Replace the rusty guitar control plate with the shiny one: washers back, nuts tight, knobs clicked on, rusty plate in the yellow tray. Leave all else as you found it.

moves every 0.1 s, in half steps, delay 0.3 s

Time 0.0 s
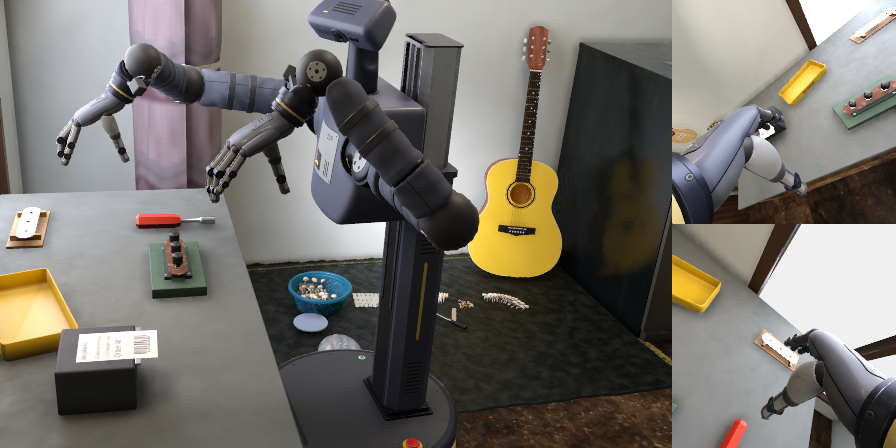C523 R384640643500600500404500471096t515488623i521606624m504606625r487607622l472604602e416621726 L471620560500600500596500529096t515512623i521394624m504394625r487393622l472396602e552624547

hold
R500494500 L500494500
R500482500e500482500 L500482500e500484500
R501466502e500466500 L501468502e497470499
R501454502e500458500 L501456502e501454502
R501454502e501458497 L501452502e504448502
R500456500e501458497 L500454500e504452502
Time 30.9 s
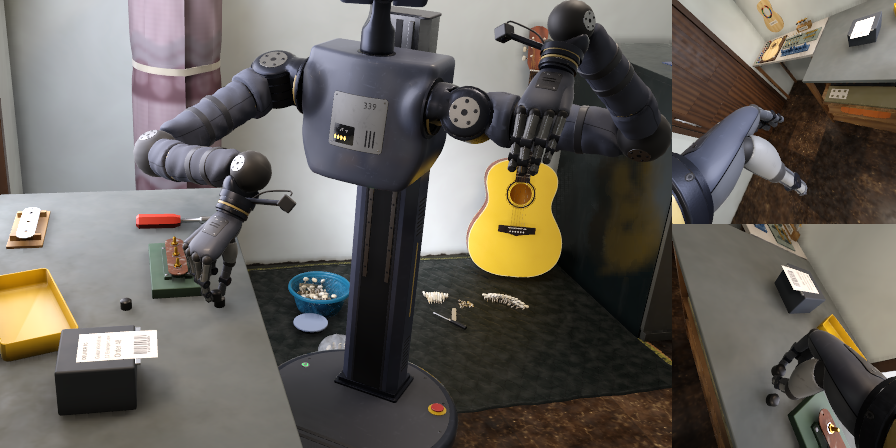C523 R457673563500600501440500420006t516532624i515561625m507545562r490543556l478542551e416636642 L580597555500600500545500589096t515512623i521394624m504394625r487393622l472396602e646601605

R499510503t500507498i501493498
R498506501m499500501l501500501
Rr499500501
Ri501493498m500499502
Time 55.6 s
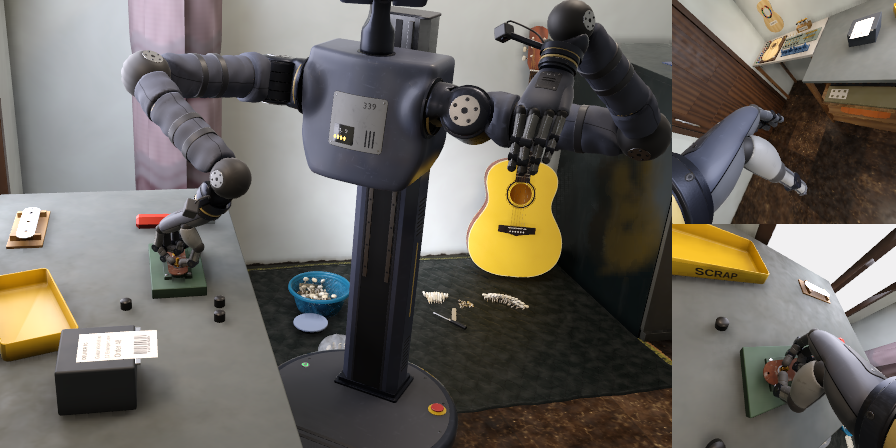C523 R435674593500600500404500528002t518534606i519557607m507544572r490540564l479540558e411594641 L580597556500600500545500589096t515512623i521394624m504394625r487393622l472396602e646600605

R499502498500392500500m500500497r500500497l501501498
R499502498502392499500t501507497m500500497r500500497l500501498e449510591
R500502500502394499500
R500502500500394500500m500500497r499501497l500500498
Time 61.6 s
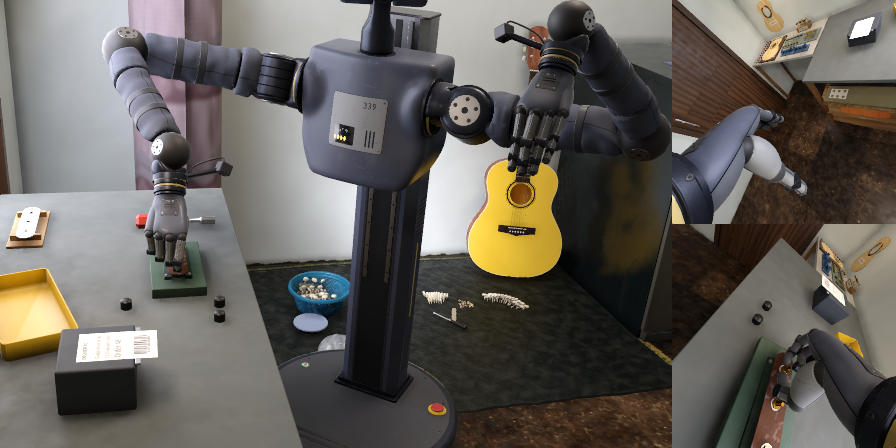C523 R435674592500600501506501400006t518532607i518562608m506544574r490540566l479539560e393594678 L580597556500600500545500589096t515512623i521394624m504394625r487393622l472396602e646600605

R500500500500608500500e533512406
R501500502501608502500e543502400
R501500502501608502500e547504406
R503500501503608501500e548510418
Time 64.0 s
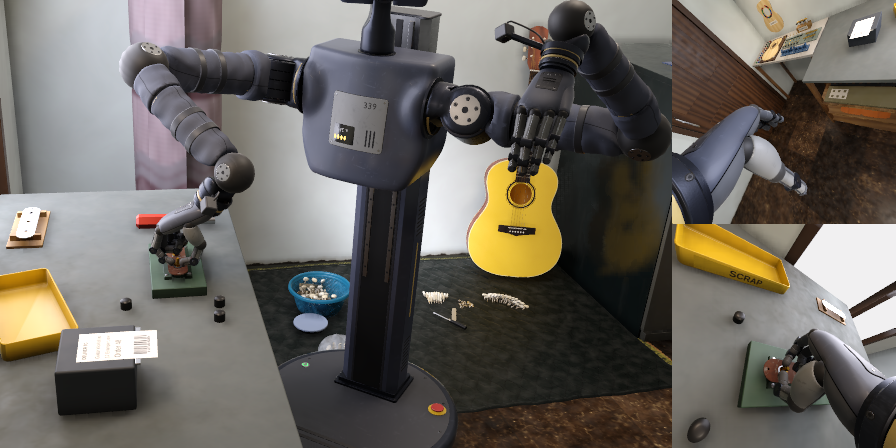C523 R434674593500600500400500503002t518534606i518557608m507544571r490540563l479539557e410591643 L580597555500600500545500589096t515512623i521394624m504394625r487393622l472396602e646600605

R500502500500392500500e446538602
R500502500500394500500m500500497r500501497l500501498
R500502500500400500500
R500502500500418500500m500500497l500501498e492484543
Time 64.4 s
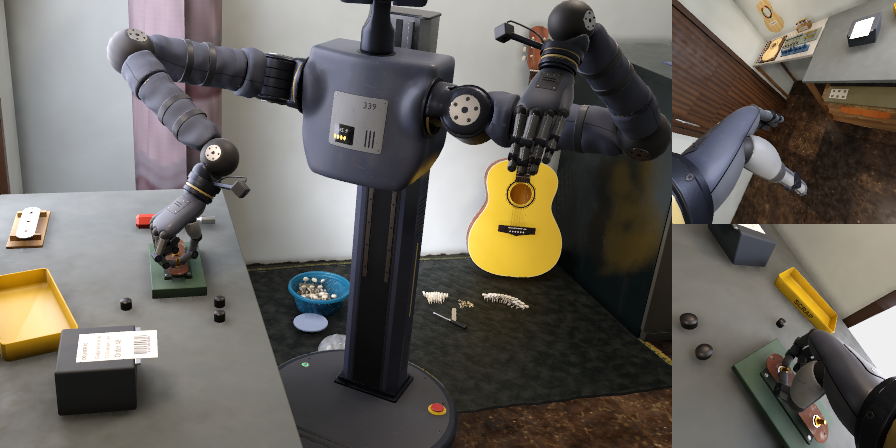C523 R434674592500600500430500429001t517534607i518557608m507544568r490540560l479540555e399590660 L580597555500600500545500589096t515512623i521394624m504394625r487393622l472396602e646600605

R500502500499438498500m500501498r499501499
R500504500501448497500
R501504502502452499500
R498502501500454500500m500500499r500501499l500501499
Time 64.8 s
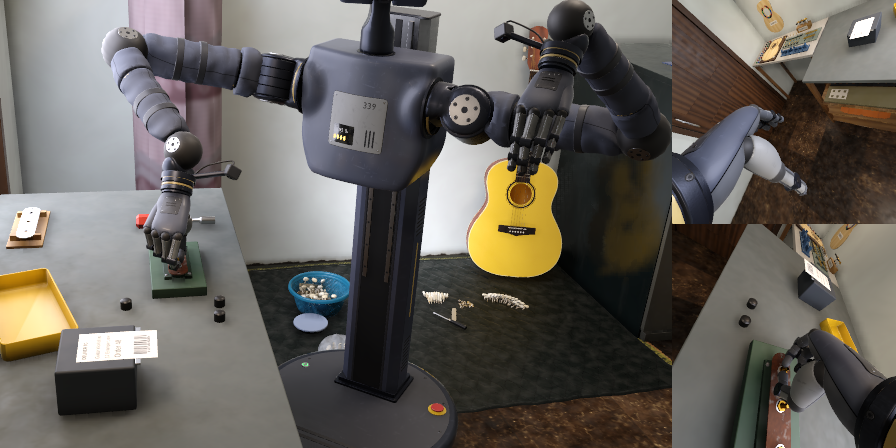C523 R435674592499600500497500400001t517534607i518557608m507544565r490541558l479541553e394590676 L580597556500600500545500589096t515512623i521394624m504394625r487393622l472396602e646600605

R498502501500458500500e499506498
R499502498500460500500e486544511
R498502501500460500500
R498502501500458500500
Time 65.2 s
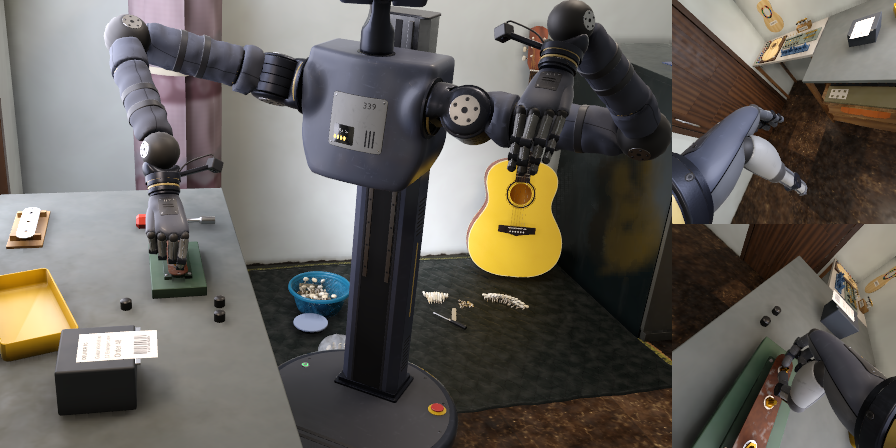C523 R435674592500600500538500408002t518534607i518557608m507545563r490542557l478542551e395585676 L580597555500600500545500589096t515512623i521394624m504394625r487393622l472396602e646600605

R498504501501452502500
R500504500500436500500
R500504500502422499500e506540461
R500504500502408499500
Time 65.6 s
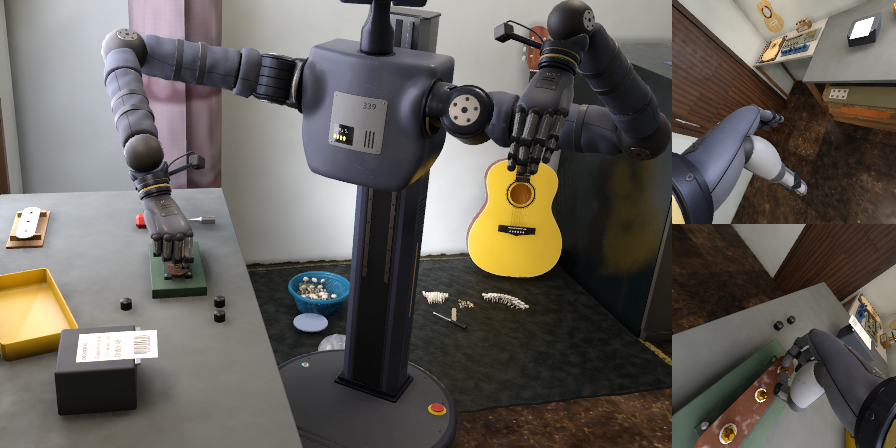C523 R435674592500600500565500424002t518534607i518557609m507545562r490542556l478542551e393596677 L580597556500600500545500589096t515512623i521394624m504394625r487393622l472396602e646600606

R500504500500398500500e525526423
R500504500500392500500
R498504501501390502500e542514410
R498504501501390502500
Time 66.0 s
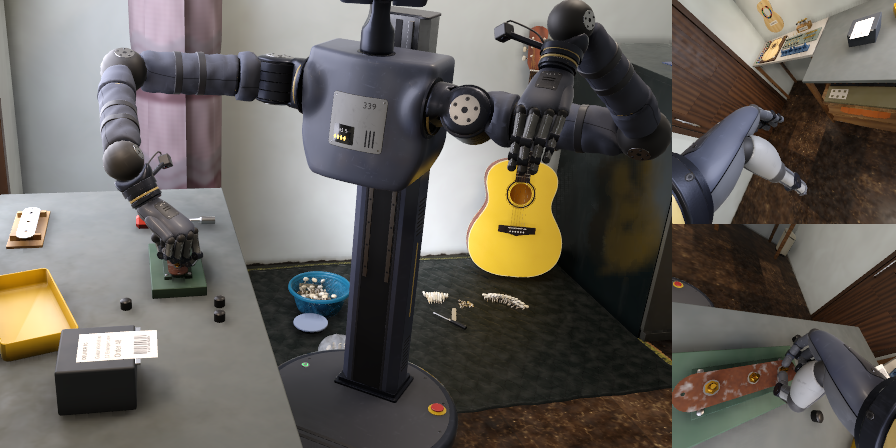C523 R435674592500600500597500477002t518534607i518556608m507545562r490542556l478542551e396604665 L580597556500600500545500589096t515512623i521394624m504394625r487393622l472396602e646600605

R498504501501390502500e552502418
R498504501501390502500
R498504501501390502500e548488441
R498504501501392502500
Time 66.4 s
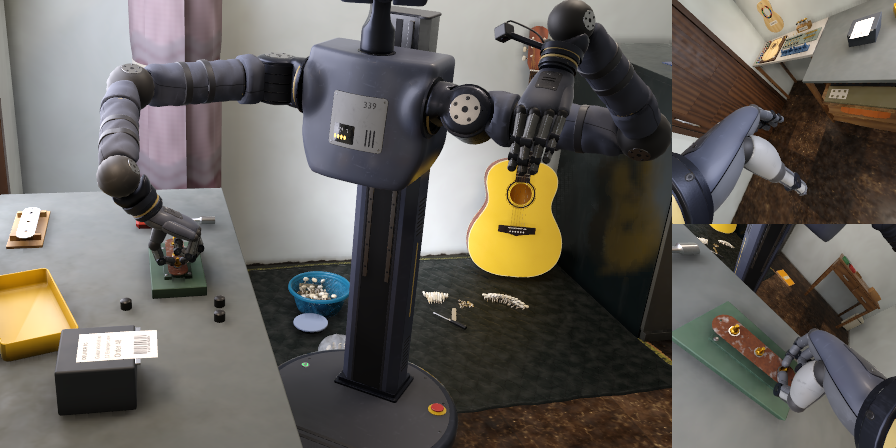C523 R435674592500600499583500556002t518534607i518556608m507545562r490542556l478542551e405606647 L580597556500600500545500589096t515512623i521394624m504394625r487393622l472396602e646601605

R498502501502392503500
R500502500502424503500e522486479
R500502500501468502500
hold
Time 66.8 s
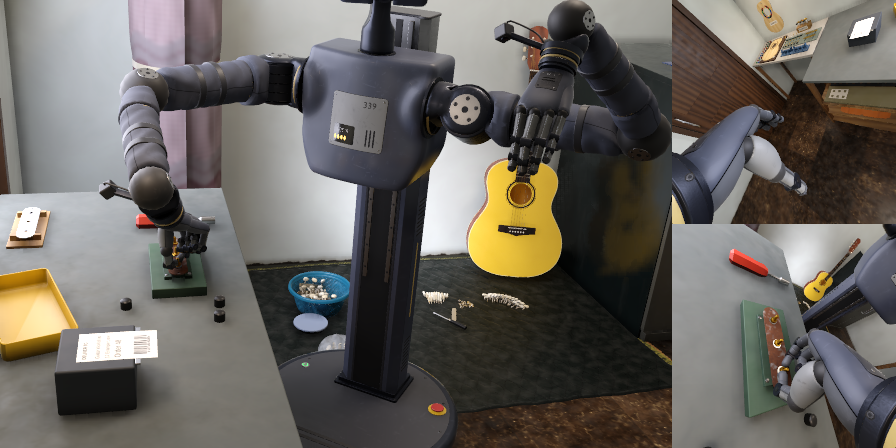C523 R435674593501600499515501599002t518534607i518556608m507545562r490542556l478542551e413603637 L580597556500600500545500589096t515512623i521394624m504394625r487393622l472396602e646600605

hold
R499502498499506503500i501495497r500501500
R499502498499518503500t500503499i501497499
R501502497499554503500t500499500i500501500r500499500
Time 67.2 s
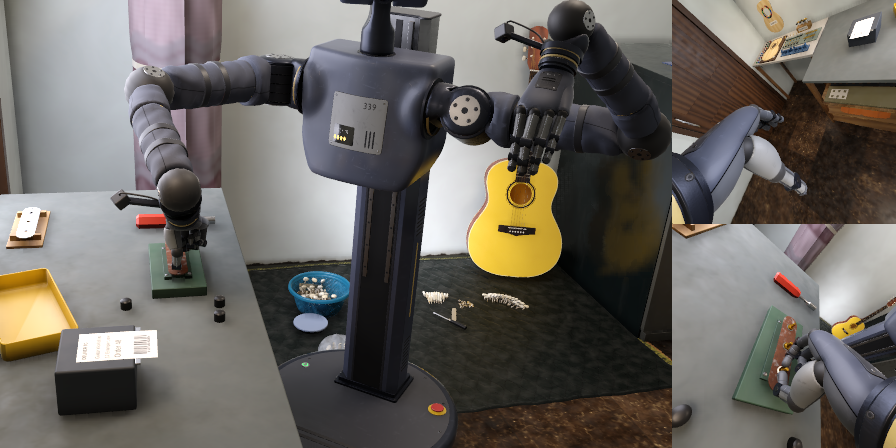C523 R435674593501600500490500600002t518534607i518556608m507545562r490542556l478542551e414602636 L580597556500600500545500589096t515512623i521394624m504394625r487393622l472396602e646600606

R501502497501590502500t501498500i500502500r500499500e481514519
R499502498500606500500t500496501i499503500
R499500498500610500500t500496501i499503500e456512551
R499498498500610500500t500497500
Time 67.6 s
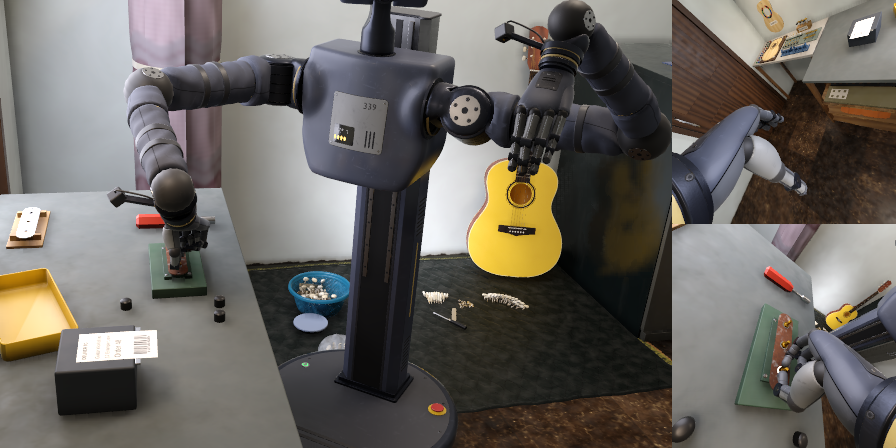C523 R435674593500600500519500598002t518534606i519557608m507545562r490542556l478542551e412604639 L580597556500600500545500589096t515512623i521394624m504394625r487393622l472396602e646600606

R499500498501608502500t500501500i500503500m500499503r500499502l500499502e453500572
R499500498500608500500t500502499m500499506r500499504l500499503
R497498499500610500500m500500507l501498506e455488590
R497500499500610500500m500500506r500499506l500499504
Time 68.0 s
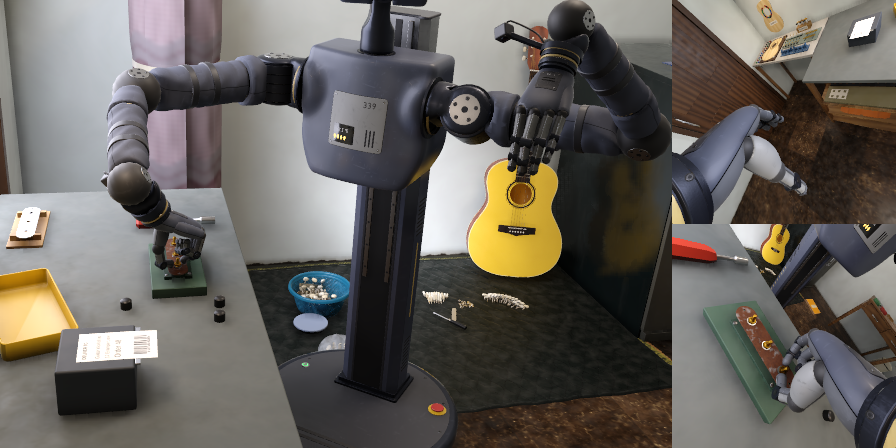C523 R435674592500600500585500552008t518529607i518560608m507545563r490542556l478542551e402606652 L580597556500600500545500589096t515512623i521394624m504394625r487393622l472396602e646601605

R497498499498606501500m500500506l500500503e471474582
R497498499497596499500r500500504l500500502 Le496502498
R500498500499584498500r500500502
R500500500500574500500r500500502
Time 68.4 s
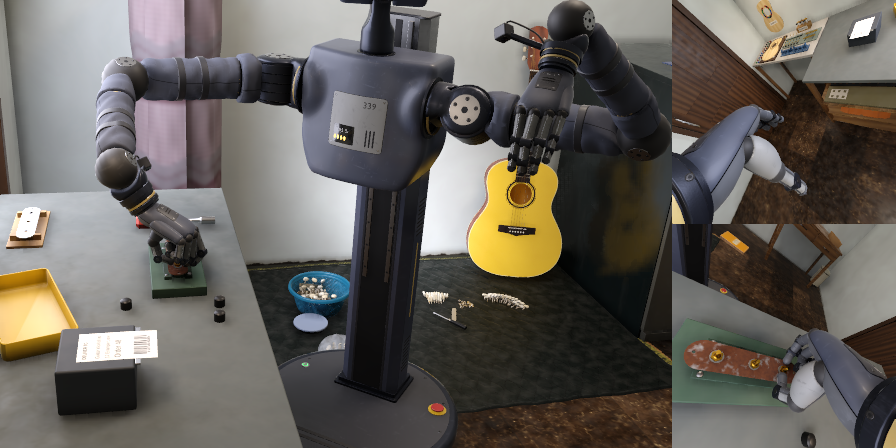C523 R435675592499600501596501473007t518531606i518562608m507544570r490540562l478540556e394602670 L580597556500600500545500589096t515512623i521394624m504394625r487393622l472396602e646600606

R500500500500562500500l501500501
R500498500500550500500m500500501
R500500500500546500500e510460494
R500500500500546500500l500499501e504482500
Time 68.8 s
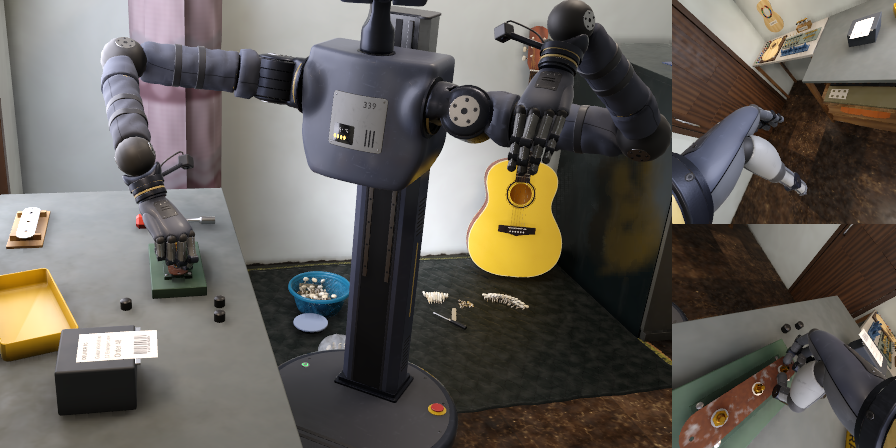C523 R435674592500600501562501422007t518531606i518562608m507544574r490540565l478540558e393593677 L580597556500600500545500589096t515512623i521394624m504394625r487393622l472396602e646601605

R501500502500550500500e492518514
R498500501500558500500e486550518
R497500499500562500500e488560510
R497498499498568501500e496564493
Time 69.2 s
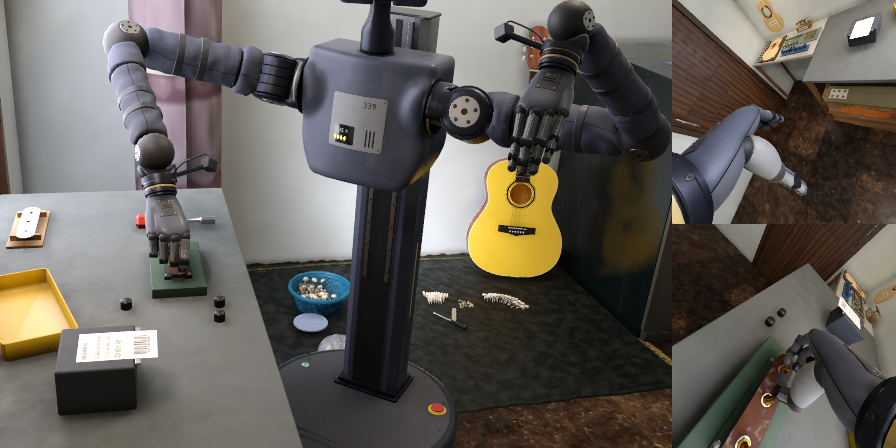C523 R435674592500600501531501405007t518531606i518562608m507544574r490540566l479539559e393590678 L580597555500600500545500589096t515512623i521394624m504394625r487393622l472396602e646600605

R497500499498586501500
R497500499500602500500
R500498500500608500500
R501500502501608502500e535512402
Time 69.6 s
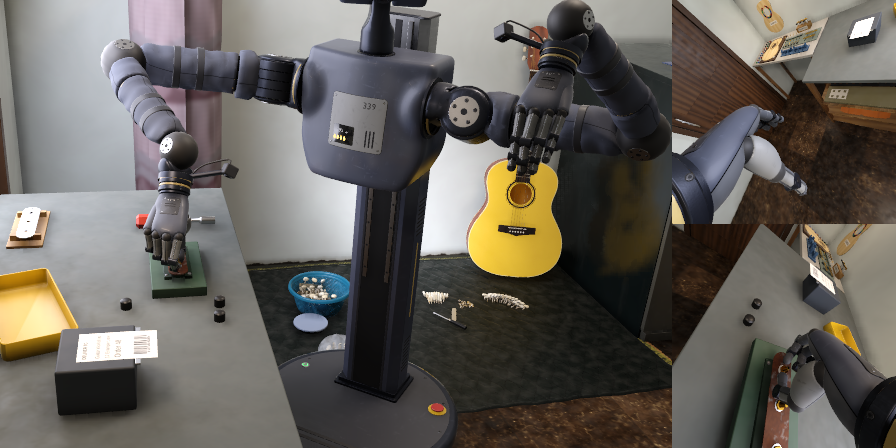C523 R434674592500600500481501402006t518532606i518562608m507544574r490540566l478539559e392603676 L580597556500600500545500589096t515512623i521394624m504394625r487393622l472396602e646600605

R501502502501608502500e547500397
R503502501501608502500
R503502501503608501500e550502419 Le498502501
R502502503503608498500e551470428
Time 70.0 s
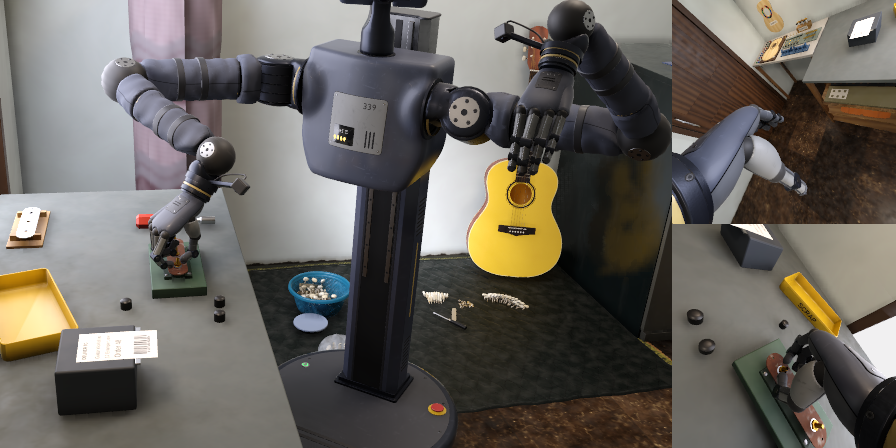C523 R434674592501600499415500447006t518532606i518562608m507544574r490540566l478539559e399605657 L580597556500600500545500589096t515512623i521394624m504394625r487393622l472396602e646601605

R501498502502610499500e554446435
R503498501501600502500e553444445
R502498499501558502500
hold
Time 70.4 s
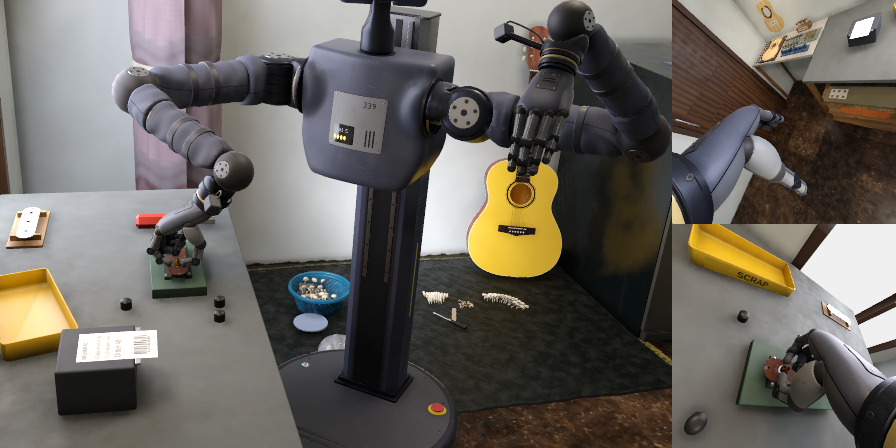C523 R434674593501600499404501526007t518532606i518562608m507544574r490540566l478539559e410600641 L580597555500600500545500589096t515512623i521394624m504394625r487393622l472396602e646601605

R498500501
hold
Rt499505500i500494499
R502500499500496500500
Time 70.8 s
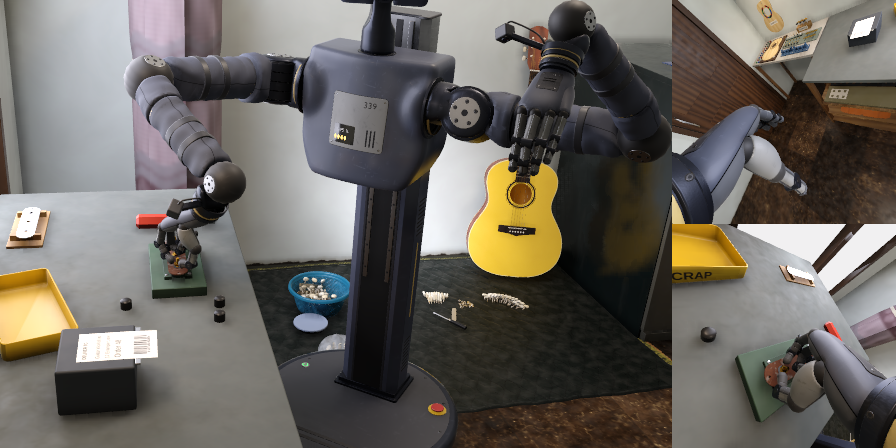C523 R435674593499600500419500559007t518532606i518562608m507544574r490540566l478539559e414597638 L580597555500600500545500589096t515512623i521394624m504394625r487393622l472396602e646601605

R500500500500492500500t500504500
R498500501500490500500t500497500i500498500
R498500501500486500500t500500499i500498499m500500499e499490503
R498500501500480500500t501502498i501497498m500500497r500501498l501500498
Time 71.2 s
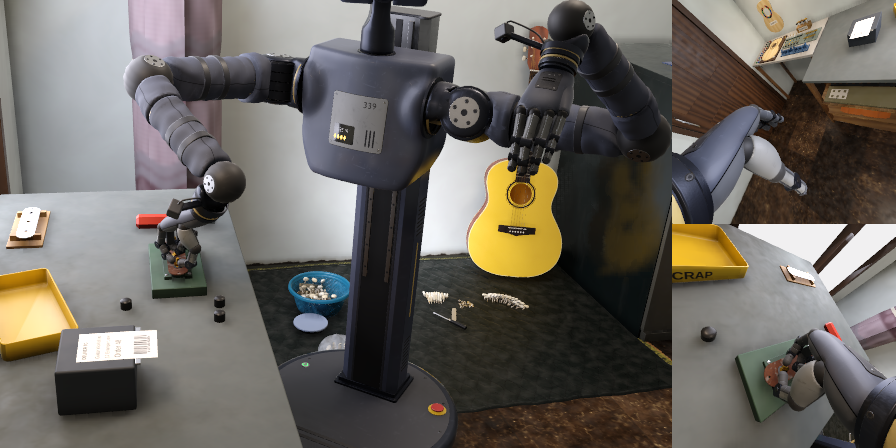C523 R435674593500600500418500557001t517535607i518558608m507544574r490540566l478539559e414597638 L580597555500600500545500589096t515512623i521394624m504394625r487393622l472396602e646601605

R500500500500470500500r500500497
R500500500500454500500t501504498i501496498m500500497l501500497
R497500499500436500500t500504498i501495498m500500497r500500497
R497500499500416500500t500505498m500500497r500500497l500500498e474472538
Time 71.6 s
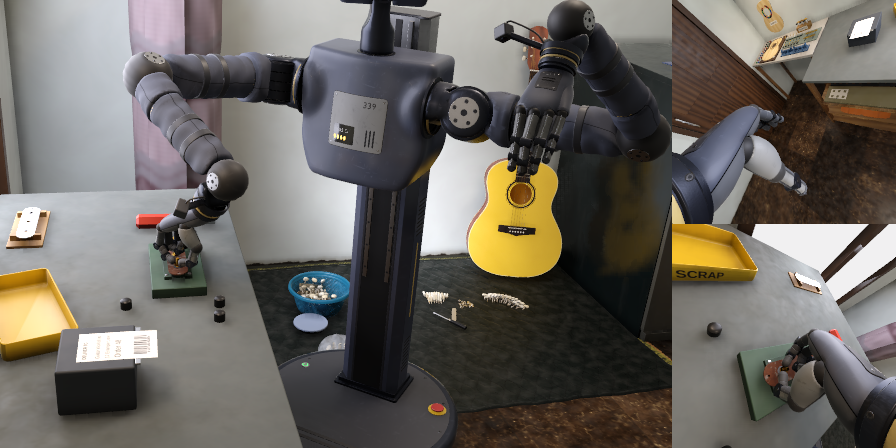C523 R435674593500600500411500546002t518534606i519557607m507544573r490540565l479539558e413595639 L580597555500600500545500589096t515512623i521394624m504394625r487393622l472396602e646601605

R497500499500404500500t500506498i501494498m500500497r500500497l500500498
R499500498500398500500t500506497m500500497r500500497l500501498e459476563
R499502498502398499500m500500497l501501498
R500502500502398499500t501507497m500500497r500501497l500501498e450512586
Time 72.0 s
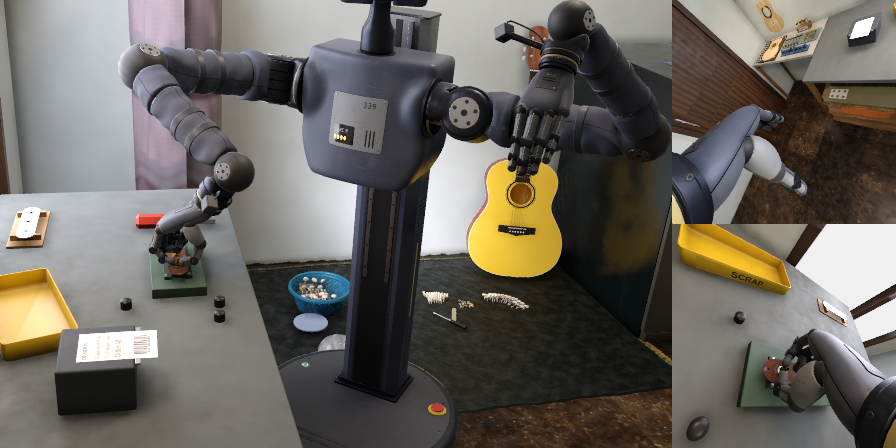C523 R434674593500600500400500492001t518534606i519557608m507544569r490540561l479539556e408590647 L580597556500600500545500589096t515512623i521394624m504394625r487393622l472396602e646601605

R500502500500396500500e447534600
R500502500499396498500m500501498l500501498
R500502500499400498500m500501498r499501499
R500502500500416500500
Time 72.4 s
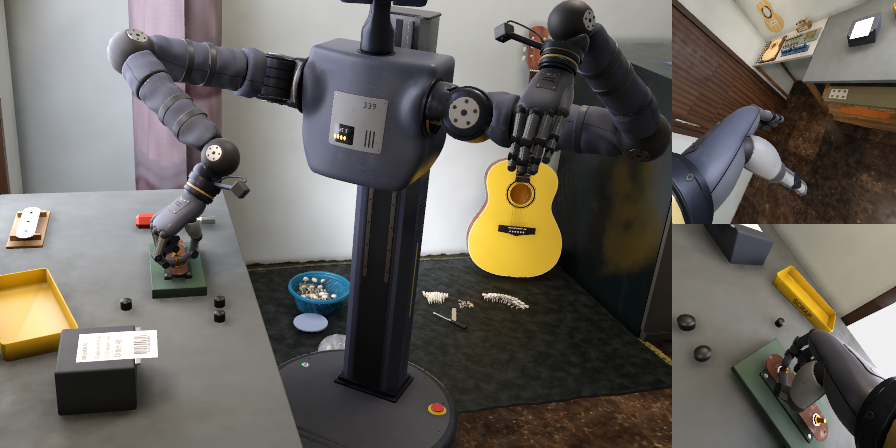C523 R434674592500600501435501424001t517534606i519557608m507544565r491541558l479540553e397591665 L580597555500600500545500589096t515512623i521394624m504394625r487393622l472396602e646601605

R500504500500430500500
R501504502502436499500r500501499l500501499
R500502500502444499500
R500502500500452500500e504490495
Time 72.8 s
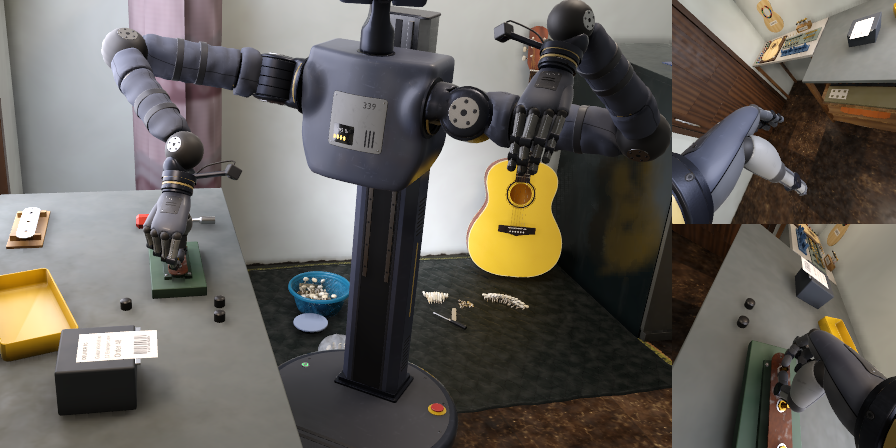C523 R434674592500600500494500400002t518534607i519557608m507545563r490541557l479541552e394591676 L580597556500600500545500589096t515512623i521394624m504394625r487393622l472396602e646601605

R499502498500456500500e491528508
R499502498500458500500
R500504500502454499500e489558505
R500504500502442499500
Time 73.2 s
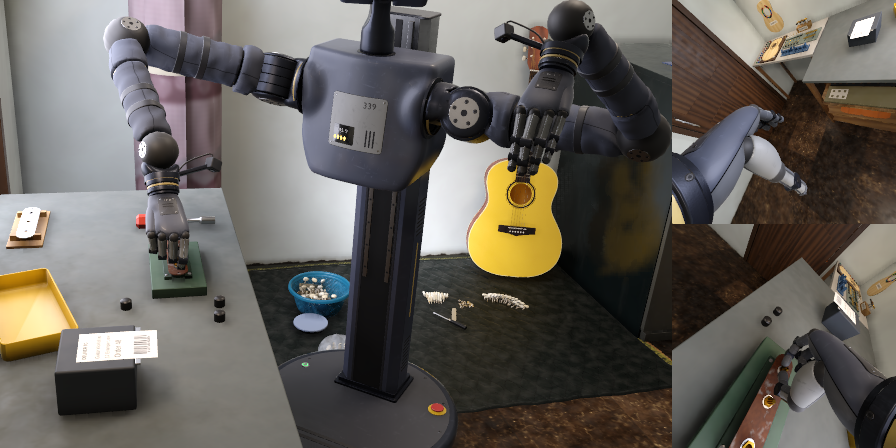C523 R435674592499600500537501407002t518534607i519557608m507545563r490542556l478542551e395587676 L580597555500600500545500589096t515512623i521394624m504394625r487393622l472396602e646601605

R500502500501434497500
R500502500500426500500
R500504500500412500500e514526444
R500504500502402499500
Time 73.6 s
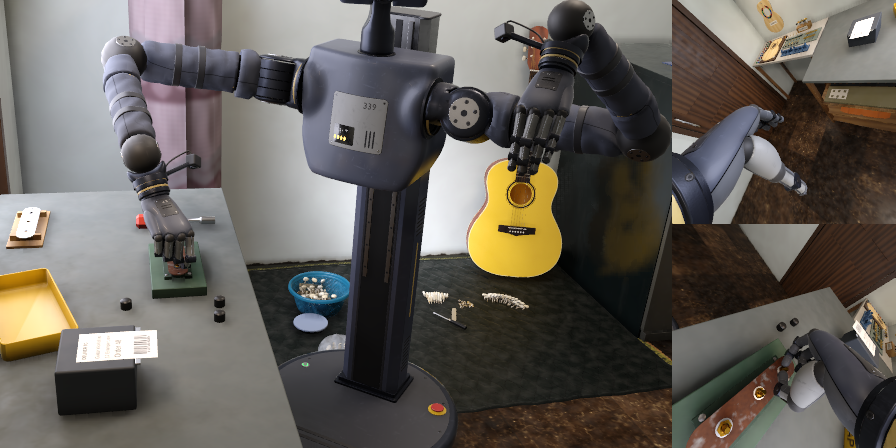C523 R435674592499600500568501427002t518534607i519557608m507545563r490542556l478542551e392598677 L580597556500600500545500589096t515512623i521394624m504394625r487393622l472396602e646601605

R501504502502396499500
R501504502500394500500e540514413
R501504502501396502500
R501502502501396502500e548502418
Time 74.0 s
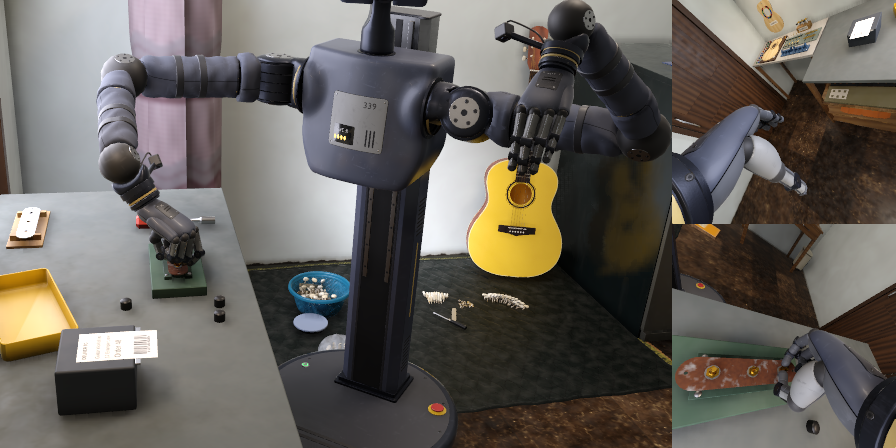C523 R435674592500600500600500493002t518534607i519557608m507545563r490542556l478542551e397606662 L580597556500600500545500589096t515512623i521394624m504394625r487393622l472396602e646601605

R499502503503394501500
R498504501503394501500e549494436
R498504501501396502500
R499502503499396503500e533484463
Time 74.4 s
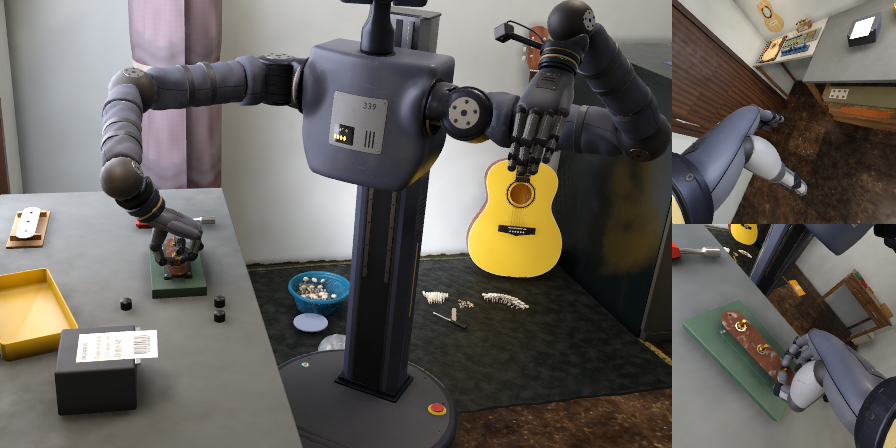C523 R435674592500600499581501559002t518534607i519557608m507545563r490542556l478542551e404607649 L580597556500600500545500589096t515512623i521394624m504394625r487393622l472396602e646601605

R498502501501396502500
R498502501502408503500
R500496500502448503500
R500492500501484502500
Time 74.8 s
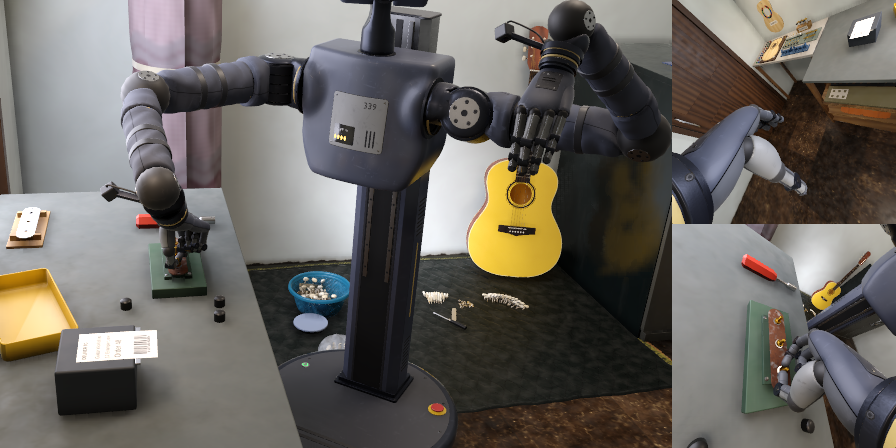C523 R435674593501600499505501600002t518534607i519557608m507545563r490542556l478542551e413604637 L580597556500600500545500589096t515512623i521394624m504394625r487393622l472396602e646601605

R500488500
R500482500e503480498
R500478500e503474501
R500480500e501482502
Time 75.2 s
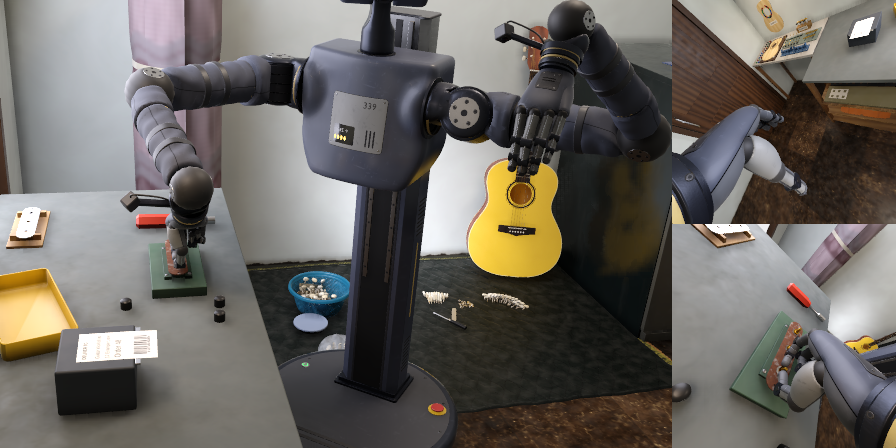C523 R435673593501600500472500596002t518534607i519557608m507545563r490542556l478542551e414603636 L580597555500600500545500589096t515512623i521394624m504394625r487393622l472396602e646601605

Re502492499
hold
R498500501
hold
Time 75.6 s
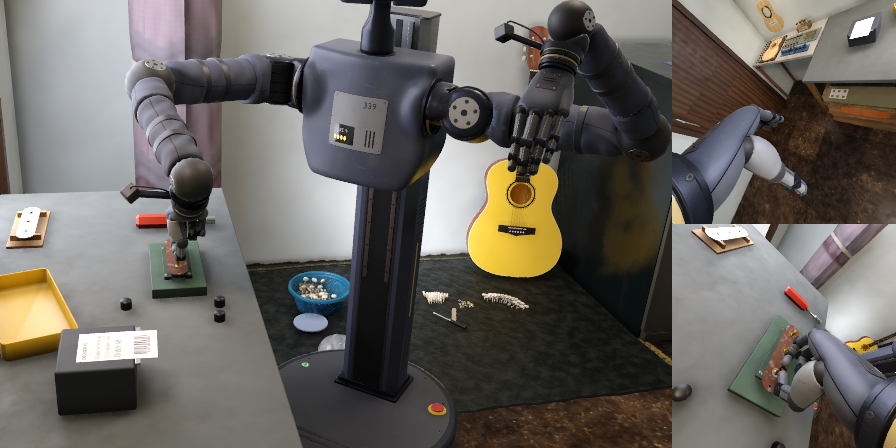C523 R435669593500600500472500596002t518534607i519557608m507545563r490542556l478542551e415598636 L580597556500600500545500589096t515512623i521394624m504394625r487393622l472396602e646601605

R499496498500504500500
R499490491500520500500
R498486482500542500500
R497488469500566500500e511510488
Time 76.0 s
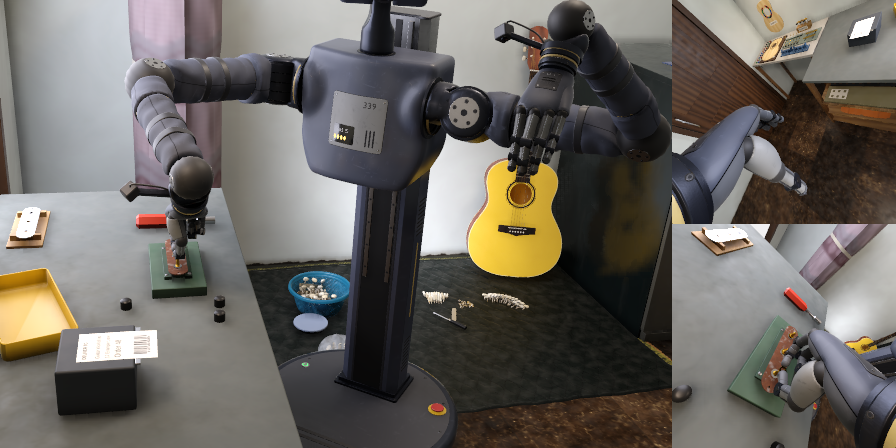C523 R435669593500600500472500596002t518534607i519557608m507545563r490542556l478542551e415598636 L580597556500600500545500589096t515512623i521394624m504394625r487393622l472396602e646601605

R494492457500582500500e515516486
R493494455500590500500e511518488
R494498457500592500500e505516497
R495498458498590501500
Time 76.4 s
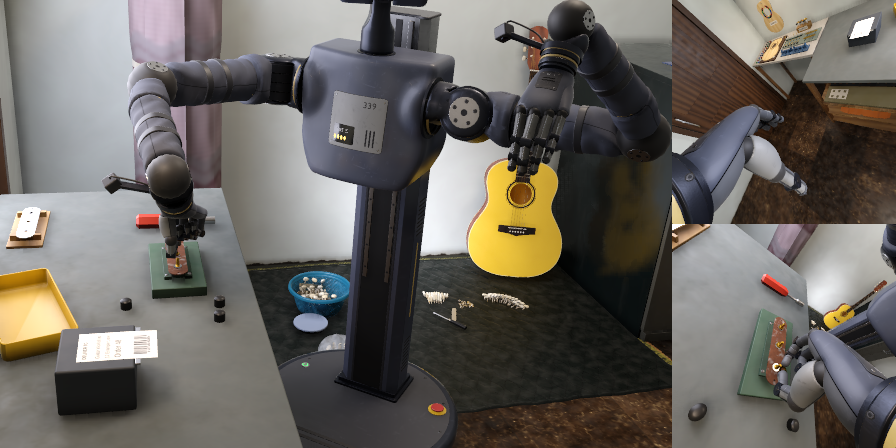C523 R434666586500600500520500598002t518534607i519557608m507545563r490542556l478542551e417600634 L580597556500600500545500589096t515512623i521394624m504394625r487393622l472396602e646601605

R493500459498590501500
R493504459500592500500
R494506461498592501500e469506529
R494514464498592501500e462498541
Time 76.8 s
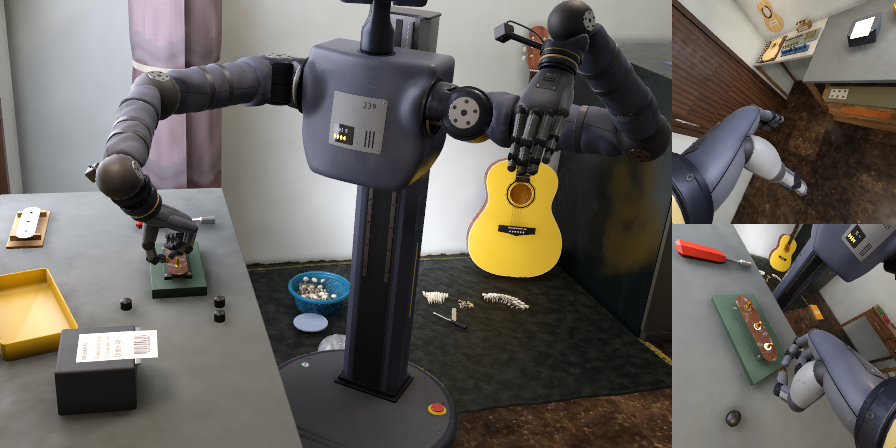C523 R433665576500600501579500562002t518534607i519557608m507545563r490542556l478542551e417605634 L580597556500600500545500589096t515512623i521394624m504394625r487393622l472396602e646601605

R494520468497592499500e457496548
R495528473497592499500
R497534476498592501500
R499542484498592501500e464490551
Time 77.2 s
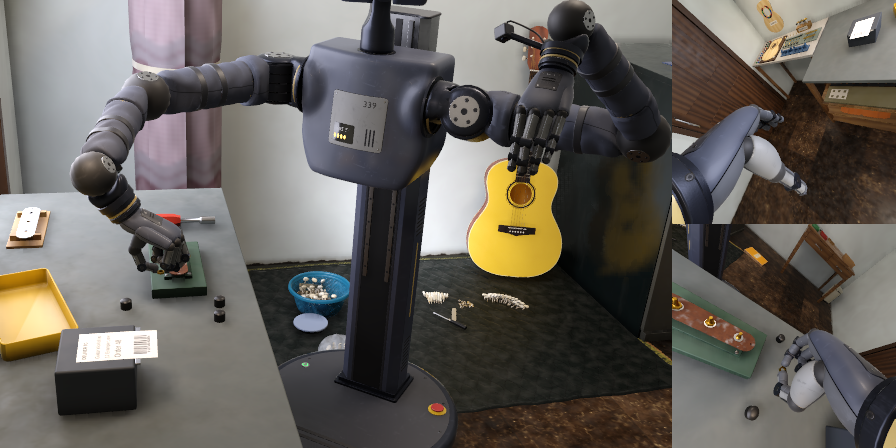C523 R432668568500600501600500495002t518534607i519557608m507545563r490542556l478542551e410605641 L580597555500600500545500589096t515512623i521394624m504394625r487393622l472396602e646601605

R501544490498588501500e473478543
R501540497496576500500e485464526
R503536501496558500500e496466509
R501528502498530501500e502486499
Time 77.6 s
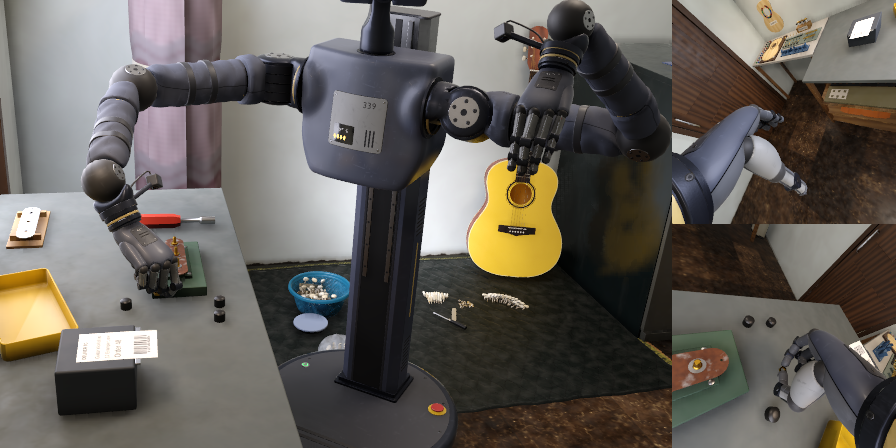C523 R431676564500600502578501438002t518534607i519557608m507545563r490542556l478542551e404605649 L580597556500600500545500589096t515512623i521394624m504394625r487393622l472396602e646601605

R501522502500508500500e502502496
R500514500
R500508500
hold
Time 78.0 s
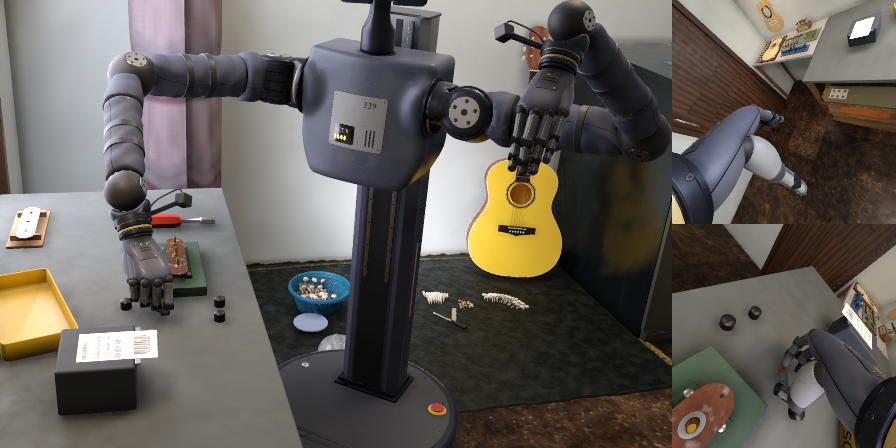C523 R431683563500600500552500415002t518534607i519557608m507545563r490542556l478542551e402599652 L580597556500600500545500589096t515512623i521394624m504394625r487393622l472396602e646601605

R501502502
hold
hold
Rt501504498i500496498
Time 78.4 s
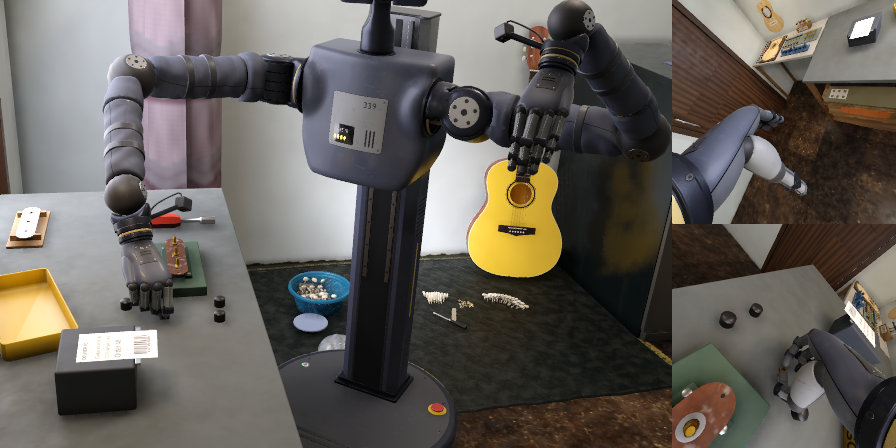C523 R431684563500600500552500415002t518534607i519557608m507545563r490542556l478542551e402600652 L580597556500600500545500589096t515512623i521394624m504394625r487393622l472396602e646601605

Rt500501500i500499500
Rt500499500i500501500
Rt500497500i500503500
Rt500496500i500504500
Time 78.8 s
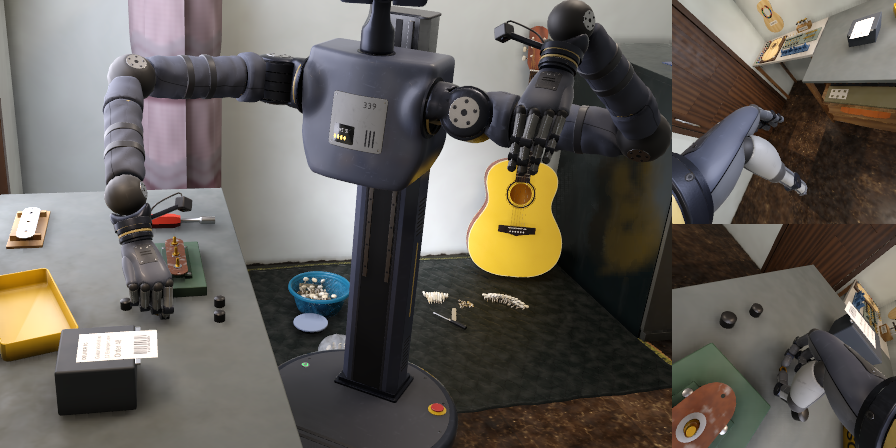C523 R431684563500600500552500415002t518534607i519557608m507545563r490542556l478542551e402600652 L580597556500600500545500589096t515512623i521394624m504394625r487393622l472396602e646601605

Rt500496500i500505500
Rt500499500
Ri500503500
R500498500
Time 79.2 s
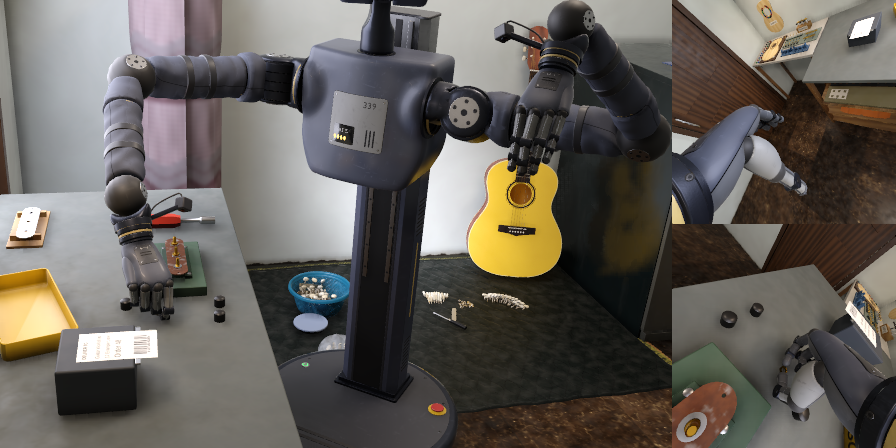C523 R431685564500600500552500415007t518531607i519560608m507545563r490542556l478542551e402600652 L580597556500600500545500589096t515512623i521394624m504394625r487393622l472396602e646601605

R500488500
R498474501500508500500i499501500m500499503r500499502l500499501
R499460503500530500500m500500506r500497503l501497503e505446504
R503454505500546500500i499500500m500500506r500499506l500499504
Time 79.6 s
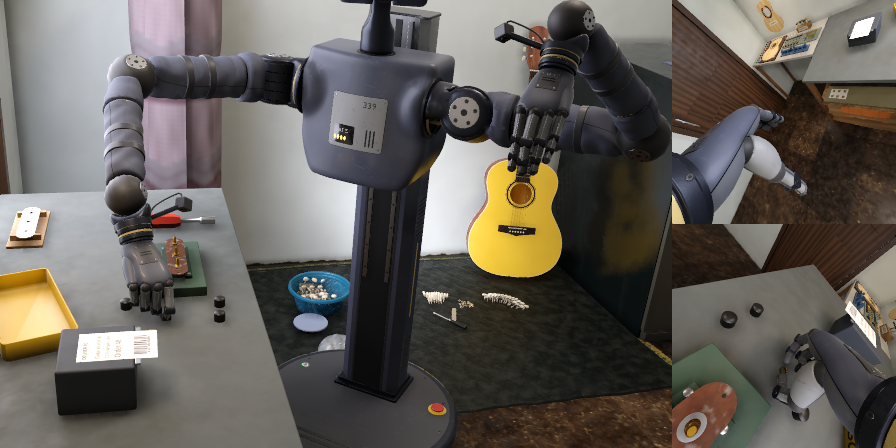C523 R431684564500600500552500415008t518531607i519563608m507545563r490542556l478542551e402600652 L580597555500600500545500589096t515512623i521394624m504394625r487393622l472396602e646601605

R504460507500542500500m500500506r500499504l500499503
R501472509500536500500m500499505r500500503l500499506e544412484
R497478511500534500500m500499504r500500502e530440495
R499478513502532499500r500500502e513466506
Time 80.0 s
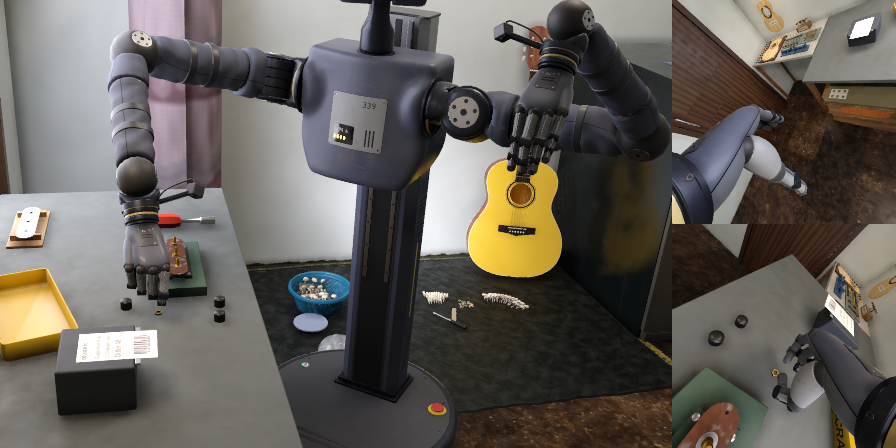C523 R431676564500600500531500405008t518531606i518563608m507544569r490540560l478540554e404588652 L580597556500600500545500589096t515512623i521394624m504394625r487393622l472396602e646601605

R500478512502532499500r500500502e502482511
R502480518500540500500m499500501r500500502e485500521
R502478529500556500500r500500502e467520535
R500478538500568500500r500500502e464536532
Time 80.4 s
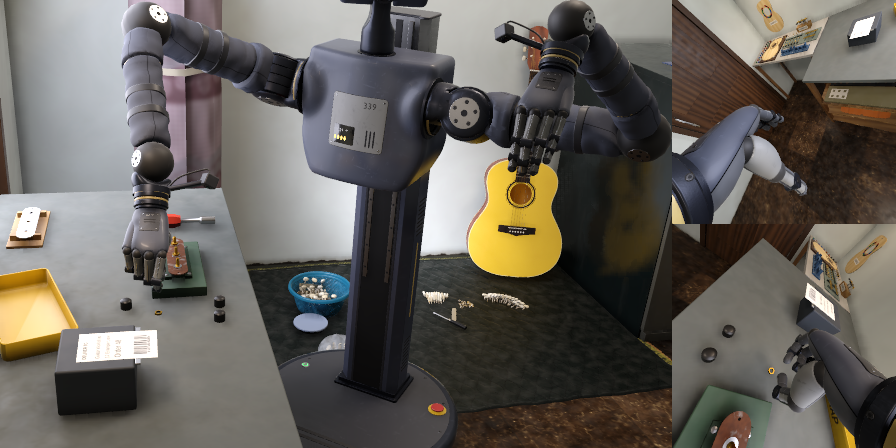C523 R431670567500600501503501400008t518531607i518563608m507543573r490540564l478539559e411573652 L580597556500600500545500589096t515512623i521394624m504394625r487393622l472396602e646601605

R499486548500576500500e466548524
R500494557500584500500e481548503
R500500559500588500500
R501502561503590501500
